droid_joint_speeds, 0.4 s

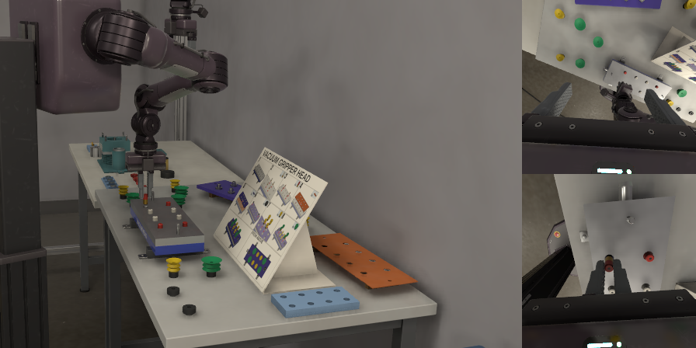R joints 74 -9 -110 82 -71 -13 111, 326 113 111, 0 0 -100, 95 -32 0, 12. L joints 146 28 -131 98 -75 45 148, 487 184 494, 0 0 -100, 0 -100 0, 110. Torso joints 926. Base. Camera -649 -1555 640, 63 74 -23, 77 -64 4

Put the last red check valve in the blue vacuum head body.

[-0.03, 0.00, -0.03, -0.03, 0.03, -0.02, -0.03, 0.97, 0.00, 0.00, 0.00, 0.00, 0.00, 0.00, 0.00, 0.00, 0.000, 0.000, 0.000, 0.000]
